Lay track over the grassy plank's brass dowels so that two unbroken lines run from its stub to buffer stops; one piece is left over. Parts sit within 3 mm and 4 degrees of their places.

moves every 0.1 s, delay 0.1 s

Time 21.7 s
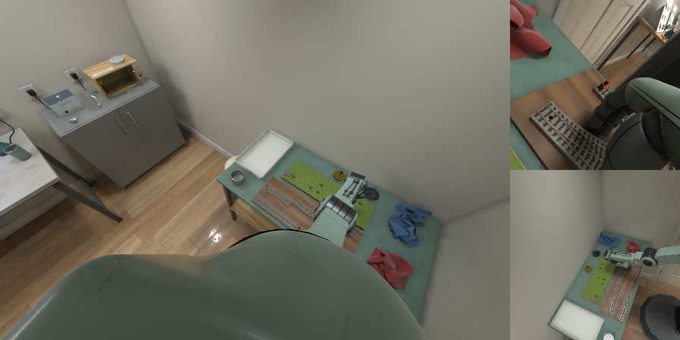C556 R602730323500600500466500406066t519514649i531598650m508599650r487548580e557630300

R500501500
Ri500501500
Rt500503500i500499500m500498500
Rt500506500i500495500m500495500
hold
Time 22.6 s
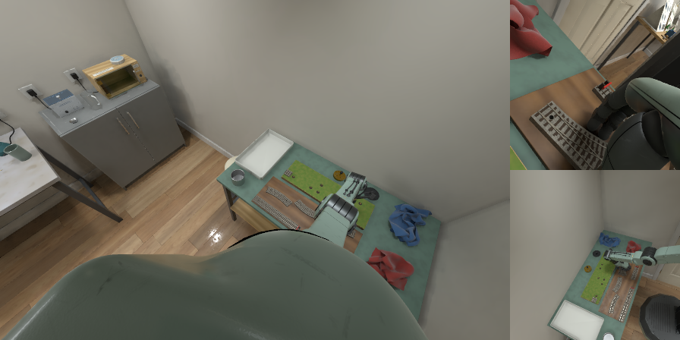C556 R602730323500600500466500406053t519519649i531593650m508591650r487548580e557630300

Rt501500500i500494500m501500500
Ri500494500m500501500
Ri500494500
Ri500493500
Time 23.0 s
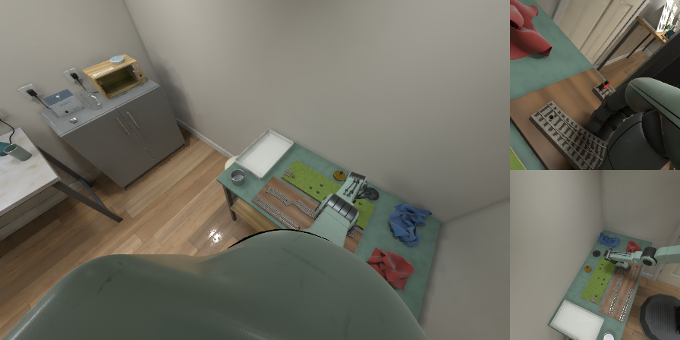C556 R602729323500600500466500406051t520519649i531588651m508590650r487548580e557630300

Rt500503500i500498500m500499500
Rt500507499i499497499m500497499r500500498
Rt500510499i499496499m500496499r500500496
Ri499495499
Ri499494499m500496499r500500496
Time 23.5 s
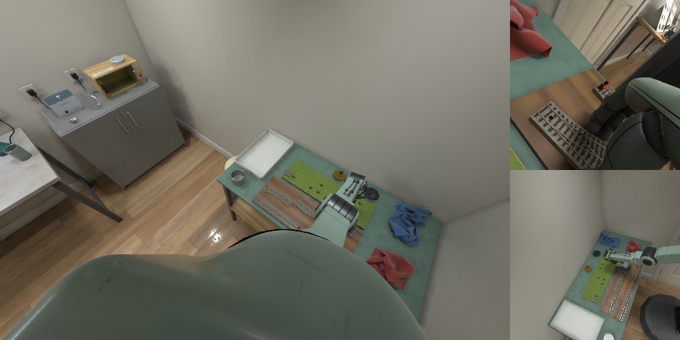C556 R602730323500600500466500406048t519521649i531587650m508589650r487548578e557629300

Rt501508499r500500497
Rr500500497
Rr500501497
hold
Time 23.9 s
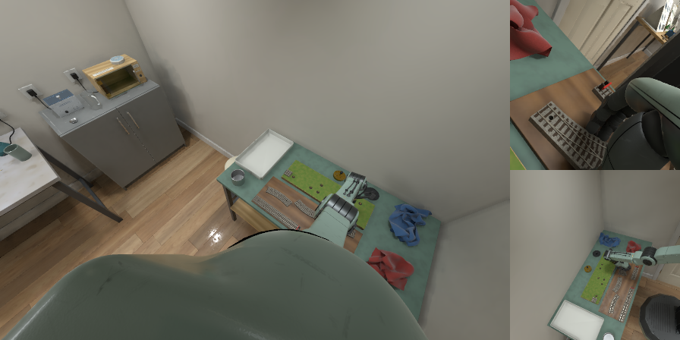C556 R602730323500600500466500406048t519521649i531587650m508589650r487548573e557630300

R500498501r500501497
R500495501
R500492500r500501497
R500489500
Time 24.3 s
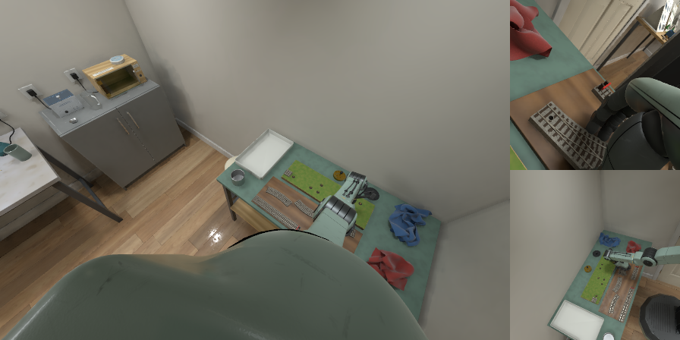C556 R602728323500600500466500406048t519521649i531587650m508589650r487550570e556631299

R501485501500499499500
R502483502501498497500i500494499r500502499
R500486504503495495500
R498490506505492493500
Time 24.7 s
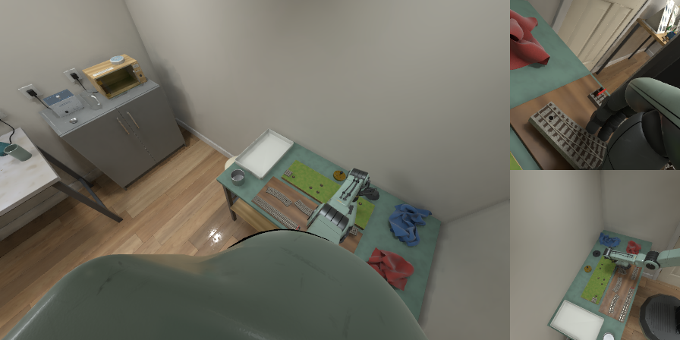C556 R603722324502600501468502405048t519521649i531587650m508589649r487551567e551638295

R496493507506490491500
R494494508506488490500
R493494509506486489500
R490495512507482486500
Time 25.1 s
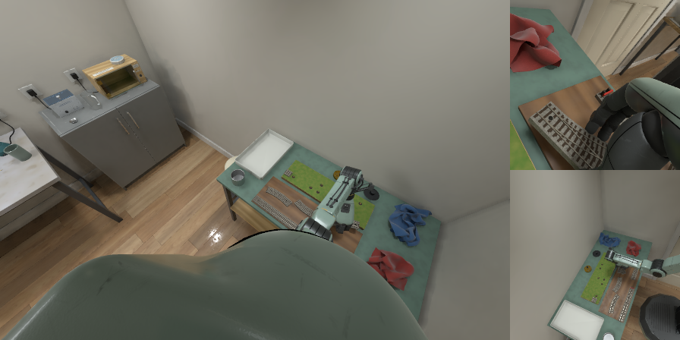C556 R602718327513599511483513402048t519521649i531586650m508589649r487552567e540648287

R487496514508478483500
R486497516507475481500
R485498518505473481500
R485500520503472481500
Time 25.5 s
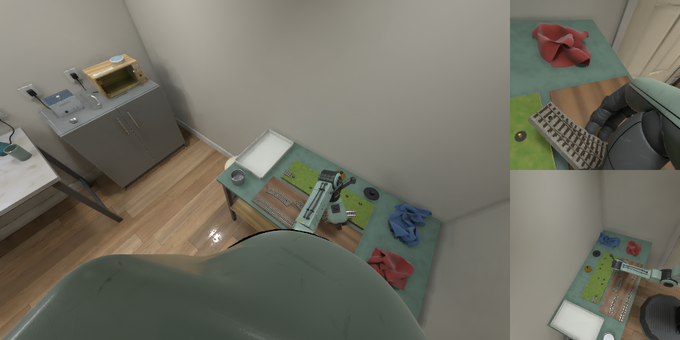C556 R597716334530591528519523405048t519521649i531586650m508589649r487552567e524658275

R486500521500471481500
R486500523497471483500
R486500524494471484500
R486500525492470485500
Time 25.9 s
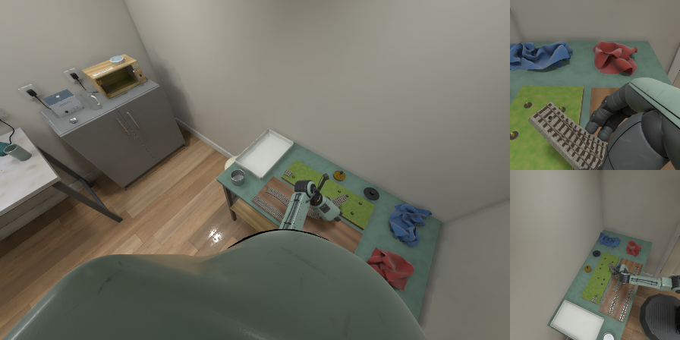C556 R591715344537582543563512423048t519521649i531586650m508589649r487552567e513663263

R486500525491470486500
R487500525491471486500
R487500525491471485500
R487500525490471486500
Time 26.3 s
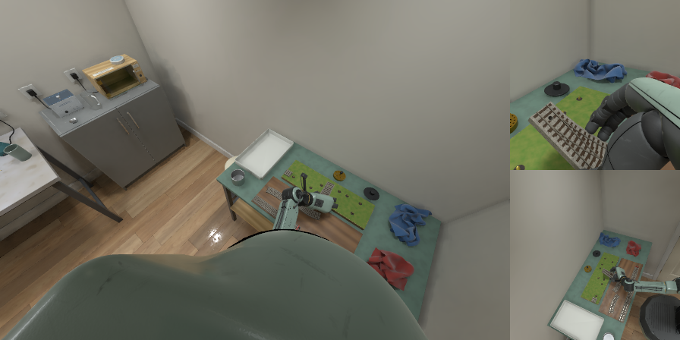C556 R585715355535581547590486458048t519521649i531586650m508589649r487552567e509664257

R487500525489471487500
R489500524488472489500
R490499523487474492500
R491498521487477495500
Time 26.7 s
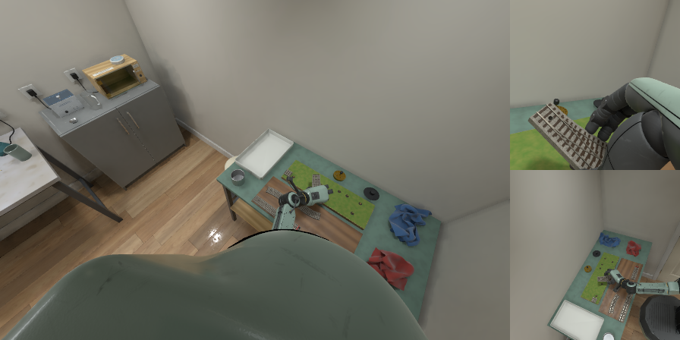C556 R580714366530583547593464504048t519521649i531586650m508589649r487552567e508665254

R493499518488480497500
R494500517488481498500
R495500516488482499500
R496500515488483500500
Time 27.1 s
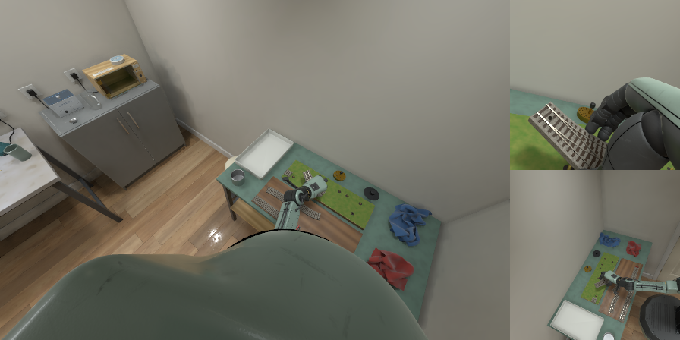C556 R576714374521590538584463540048t519521649i531586650m508589649r487552567e509664257

R495501514488484501500
R495502515487484502500t502509499
R495503516485482504500
R495504518485481505500
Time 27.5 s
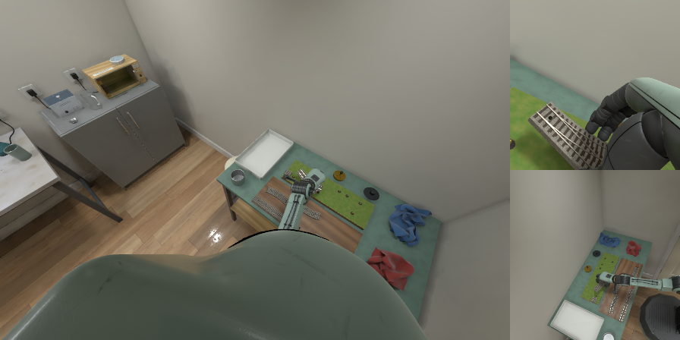C556 R573715380513596524571474566048t520521649i531586650m508589649r487552567e513663265

R495506517485481505500
R496508515487483505500
R497512510491488504500
R498515505496494502500
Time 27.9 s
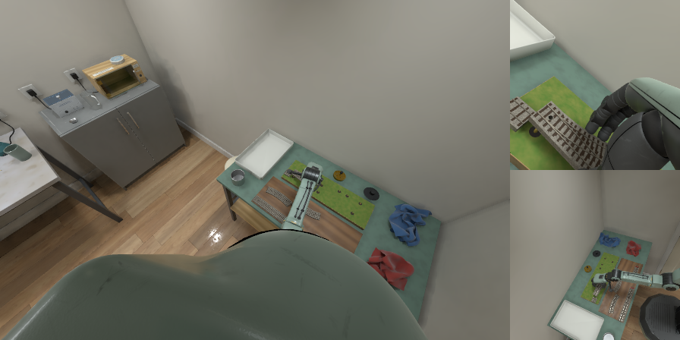C556 R570718387502600504550496586048t520521649i531586650m508589649r487552567e521657279

R499510502499498501500
hold
hold
hold
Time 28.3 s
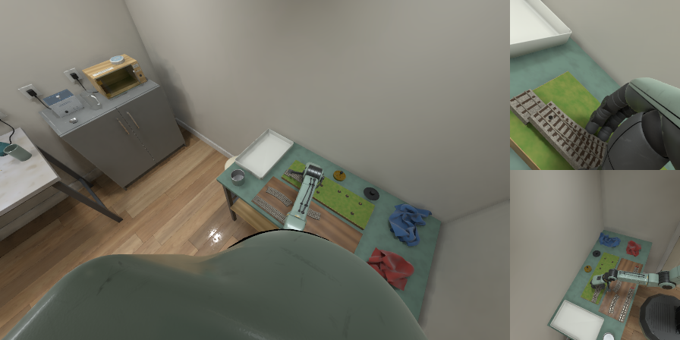C556 R570723388500600500545500589048t520521649i531586650m508589649r487552567e523655282

R501501499500499500500
R502502498
R501502499499500499500
R500503500
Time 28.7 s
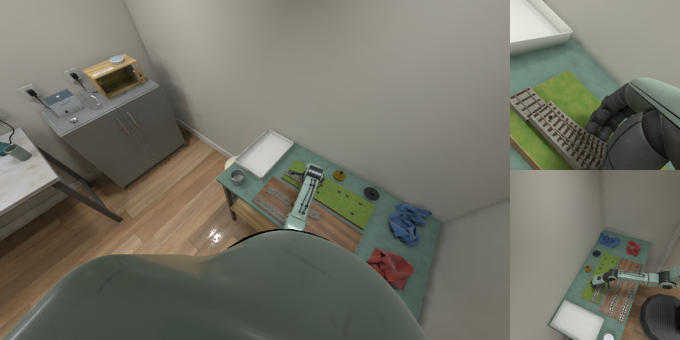C556 R570723388500600499544500590048t520521649i531586650m508589649r487552567e523656282

hold
R499502500
hold
R500502500
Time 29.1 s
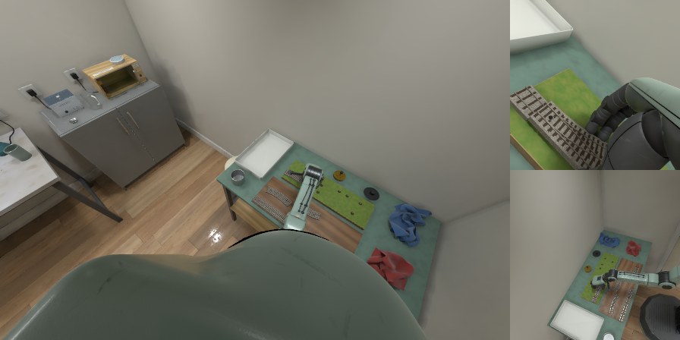C556 R570724388501600499545501590048t520521649i531586650m508589649r487552567e523655282

R500502500501500501500
R500502500
hold
hold
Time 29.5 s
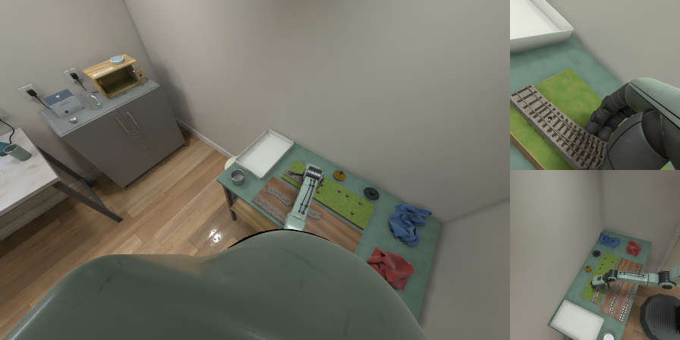C556 R570725388500600500544500590048t520521649i531586650m508588649r487552567e523655282

hold
R500502500
R499503500
R499503500
R499503500
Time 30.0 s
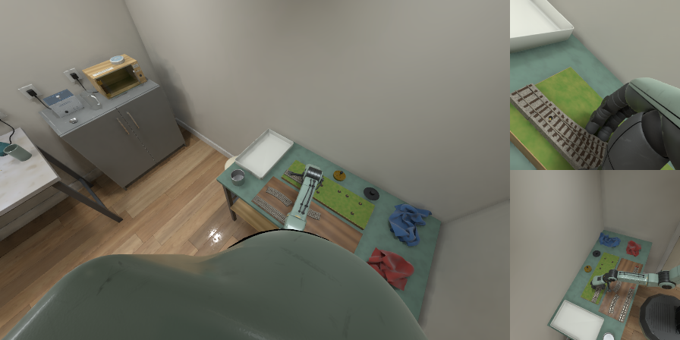C556 R570726388500600500544500590048t520521649i531586650m508589649r487552567e523655283

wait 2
Rt501507499i499496499m500498500
R500499500t500502500i500499500m500499500
Rt500499500i500501500m500501500
R500498500
R500496500t500499500i500501500m500501500
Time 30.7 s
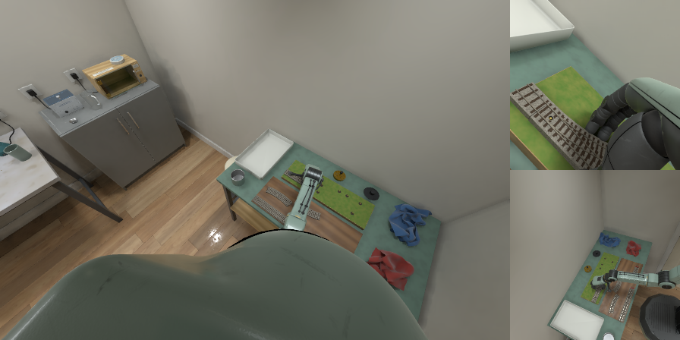C556 R570726388500600500545500590050t519520649i531587650m508589650r487552567e523655283

R500494500t500499500i500501500m500501500
R500491500t500497500i500504500m500503500r500499503
R499488500t500494500i500509500m500507500r500498506
R498486499504501498500t500495500i500508500r500499506
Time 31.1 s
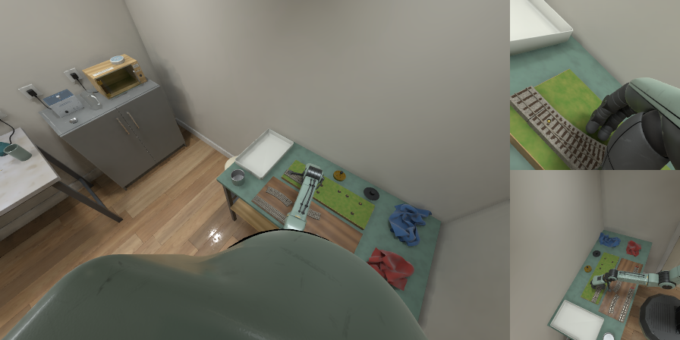C556 R570724388500600500545500590053t519518649i531589650m508591650r487552568e523656282

R495485497509503495500t500498500r500499507
R490488494514505492500r500499506
R486491492518506490500t500501500r500498505
R485495492518506491500
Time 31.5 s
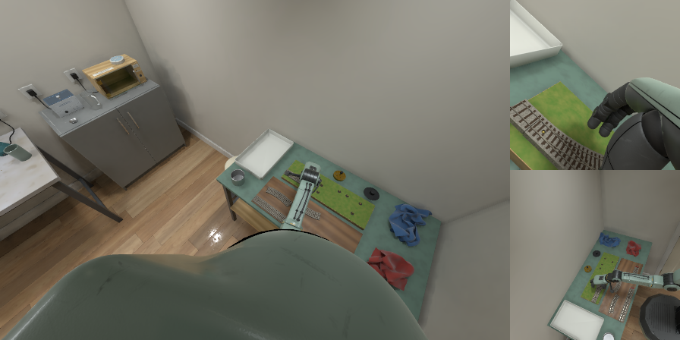C556 R568718387507599512548486587064t519514649i531597650m508597650r487550577e518660274

R485497493516506493500
R486498493515506493500
R486498493513505495500
R485498493512504497500
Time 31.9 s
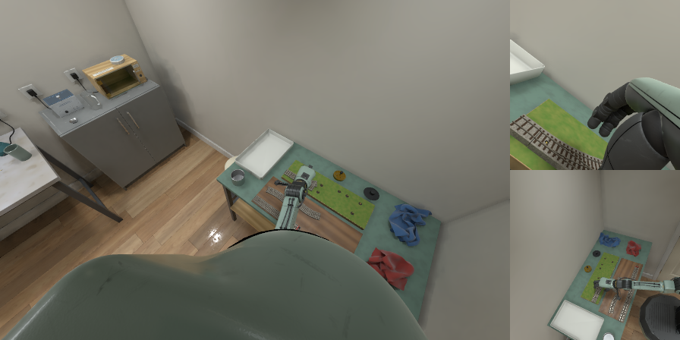C556 R562715385521591535552460575063t519515649i531597650m508597650r487548579e510664259

R481499490510503498500
R469503481509501502500
R461504475507499505500
R468505479500499506500
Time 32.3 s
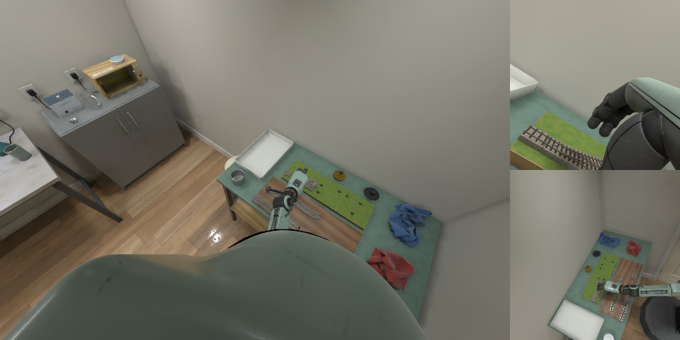C556 R553715380524585547555448565063t519515649i531597650m508597650r487548579e505665248

R479505486493498507500
R484505491488498508500
R485506493483498509500
R484505493478499509500
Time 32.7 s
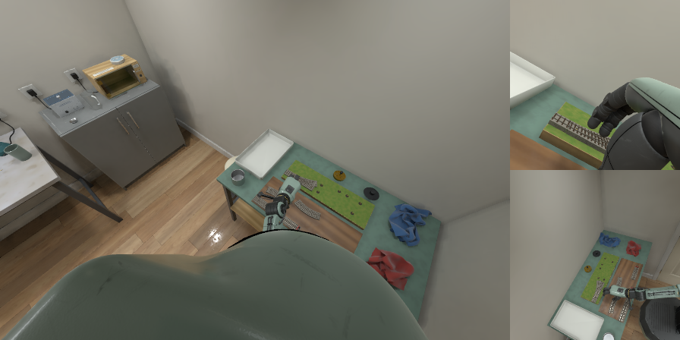C556 R542717372515590541559458570063t519515649i531597650m508597650r487548579e503665241

R485504494478499508500
R488505496480500507500
R491506498483501505500
R494506499487501503500
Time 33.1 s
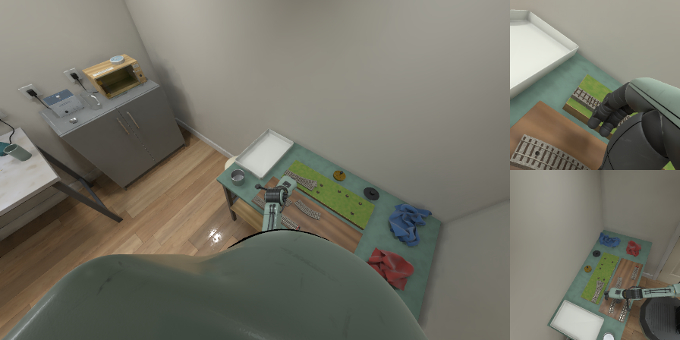C556 R535720368503599512561489578063t519515649i531597650m508597650r487548579e505665250

R498504500493501502500
R499501500
R500500500499500500500
hold
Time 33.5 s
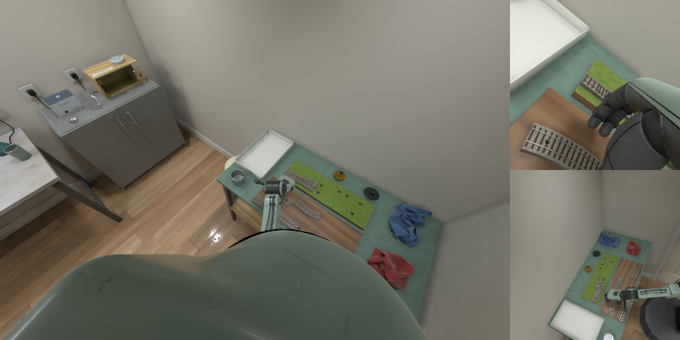C556 R533721367500600500563500578063t519515649i531597650m508597650r487548579e506664255

R500501500t500502500i500498500m500498500
R500506500t500505500i500495500m500495500
R500511500i500495500
R500512501t500501500i500499500m500499500
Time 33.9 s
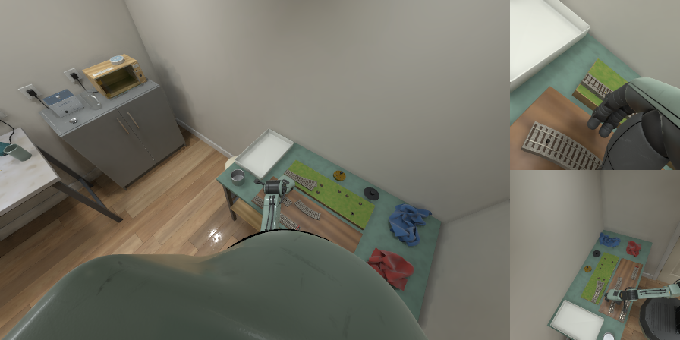C556 R533723367500600499562500578059t519517649i531595650m508595650r487548579e506664256

R500511501t500504500i499497500m500498500r500500499
R500510500t500501500i500499500m500499500r500500501
R500508500i500498500r500500501
R500506500t500501500m500499500
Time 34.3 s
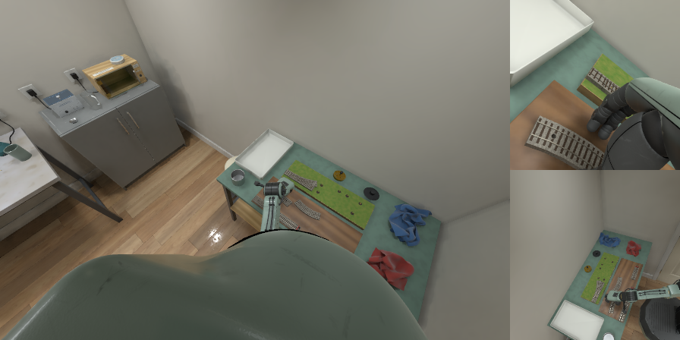C556 R533728368500600499562501578052t520521649i531591650m508592650r487548579e506664256

R500505500t500501500
hold
Ri500501500
R500502499500500500500
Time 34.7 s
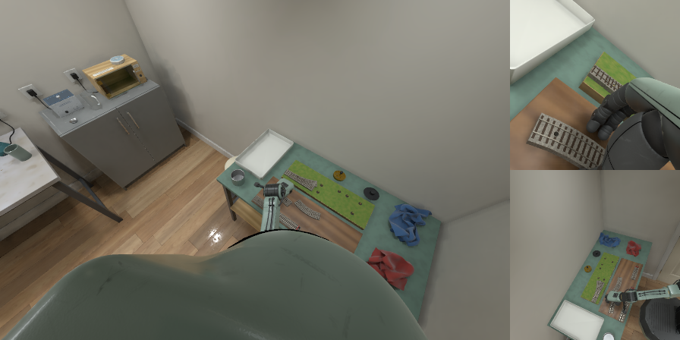C556 R533730368500600500562500578050t520521649i531590650m508591650r487548580e506664257

hold
Rt500502500i500498500m500499500
Rt500505500i500494500m500495500
hold
Rt500505500i500494500m500495500
Rt500505500i500494500m500495500
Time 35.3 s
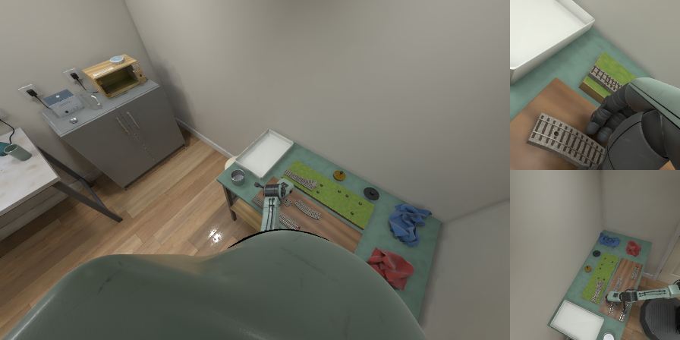C556 R533730368500600500562500578043t520524649i531586650m508586650r487548580e506664257

Rt500505500i500494500m500495500
R500502500t500506499i500493499m500495500
Rt500506499i500493499m500495500
Rt500502500i500498500m500501500
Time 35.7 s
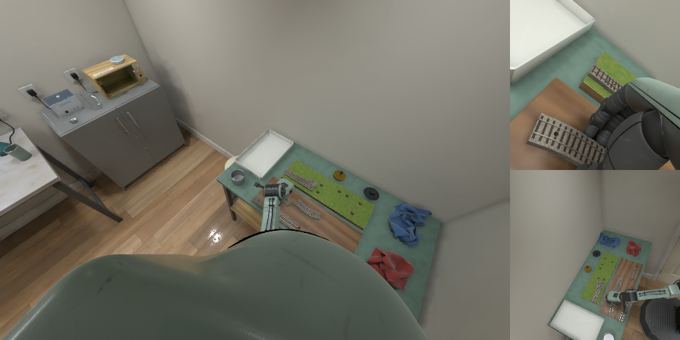C556 R533729368500600500562500578035t519526649i531580650m508581650r487548580e506664257

Rt501506499i499498499m500499499r500500499
Rt501510498i499497499m500498499r500500496
Ri499496499m500497499
Ri499495499m500497499r500500496
Rr500500497
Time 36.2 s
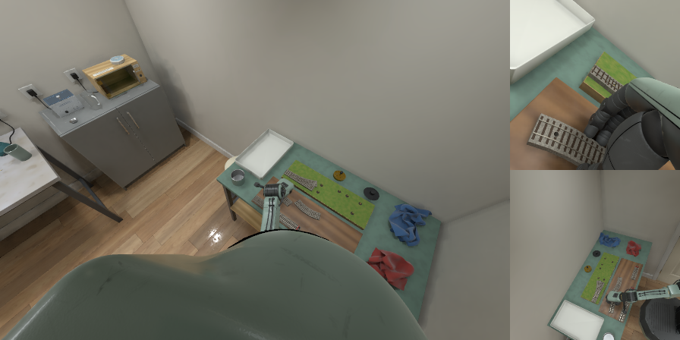C556 R533730368500600500562500578034t519528649i531580650m508581650r487548577e506664257

Rr500500497
Rr500501497
hold
R500501499r500501497
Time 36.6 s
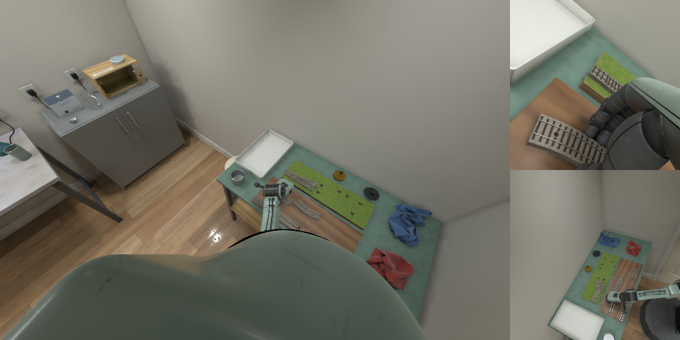C556 R533730368500600500562500578033t519527649i531580650m508580649r487549573e506664257

R500499499
R500495500r500501497
R500491500
R501487500
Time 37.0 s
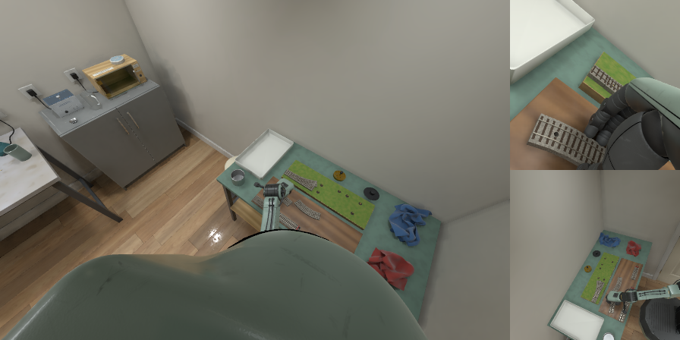C556 R533729368500600500562500578033t519528649i531580650m508580649r487550569e506664256

R504481501r500501499
R510476502500499500500
R525479504500498500500
R541485506500496500500
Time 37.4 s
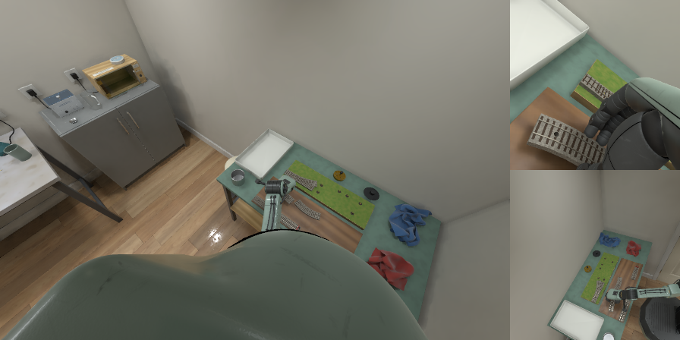C556 R535721368500600500562500579033t519528649i531580650m508580649r487551568e506664256

R552490509500495500500
R558493509500495500500
R560496509500495500500
R559498509500495500500
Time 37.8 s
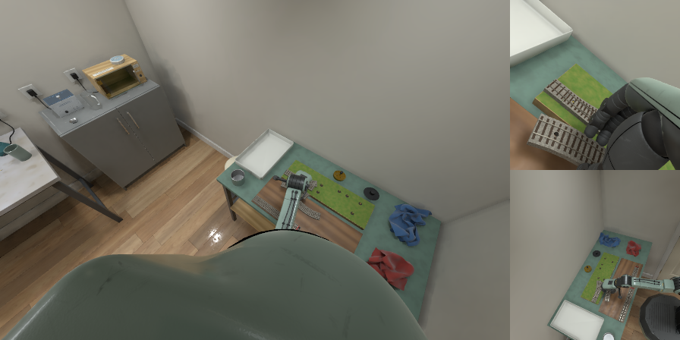C556 R556716371499600500556500583033t519528649i531580650m508580649r487551568e512663264

R559500509500495499500
R560502509500495499500
R558503509500495499500
R555504509501495499500
